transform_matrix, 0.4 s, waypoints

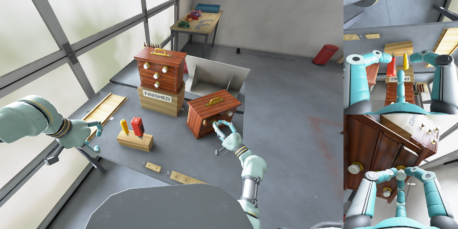R 539 -275 940, 93 37 0, 2 -5 100, 18, tips 0 -17 146, 15 8 146, -15 9 146. L 405 267 1049, 28 -14 -95, -1 99 -15, 43, tips 0 30 133, 25 -15 132, -25 -15 133. Base. Head -4 47. Camera 104 -4 1509, 68 -5 -73, -7 -100 0
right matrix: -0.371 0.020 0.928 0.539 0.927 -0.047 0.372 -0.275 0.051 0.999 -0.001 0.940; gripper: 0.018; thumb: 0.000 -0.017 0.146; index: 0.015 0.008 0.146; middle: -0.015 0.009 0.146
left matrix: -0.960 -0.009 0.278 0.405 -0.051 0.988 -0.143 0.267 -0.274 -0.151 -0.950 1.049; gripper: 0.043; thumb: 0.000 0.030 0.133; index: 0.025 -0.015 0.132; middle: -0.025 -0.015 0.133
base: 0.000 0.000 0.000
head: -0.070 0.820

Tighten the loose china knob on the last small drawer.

right matrix: -0.186 0.318 0.930 0.539 0.466 -0.804 0.369 -0.276 0.865 0.502 0.001 0.941; gripper: 0.004; thumb: 0.000 -0.001 0.138; index: -0.005 -0.003 0.133; middle: 0.005 -0.004 0.134
left matrix: -0.960 -0.009 0.279 0.405 -0.051 0.988 -0.143 0.267 -0.274 -0.152 -0.950 1.049; gripper: 0.042; middle: -0.026 -0.014 0.133
head: -0.071 0.820
